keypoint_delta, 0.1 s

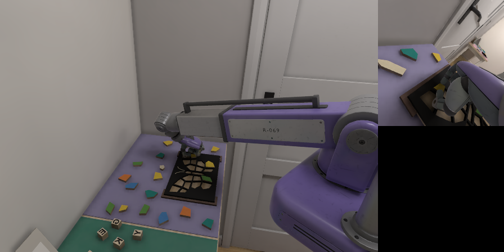R 35 637 903, 7 100 3, 98 -7 18, 1, tips 17 31 104, 18 61 104, 7 33 70, -8 29 64, -18 30 56. Base. Camera 650, 1 47 88, 100 -2 0

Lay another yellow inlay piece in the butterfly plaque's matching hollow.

R499493500497500500505499502t500497500i500503501m500500501r500500501l501500502
